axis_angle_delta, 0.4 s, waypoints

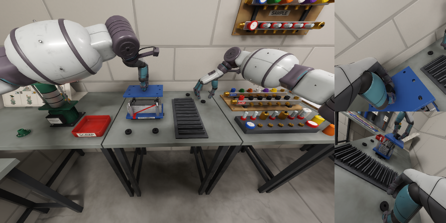R 895 -258 872, 0 1 -100, 8 100 1, 48, tips 21 24 153, 33 92 155, 9 92 154. L 804 102 985, 6 0 -100, -100 -1 -6, 11, tips 22 -41 153, 30 -74 155, 6 -71 155. Base. Head -1 37. Camera 269 -2 1229, 79 -2 -61, -2 -100 0

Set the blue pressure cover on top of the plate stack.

right position: -0.1 0.0 0.1; gripper: 4.8; thumb: 0.0 0.0 0.0; index: 0.0 0.0 0.0; middle: 0.0 -0.1 0.0
left position: -3.1 0.2 -0.8; rotation: 0.34 -0.94 0.03 0.5; gripper: 0.0; thumb: 0.3 -2.6 -1.0; index: -0.1 1.7 -0.7; middle: 0.1 1.0 -0.4
base: 0.0 0.0 0.0
head: -0.1 0.0
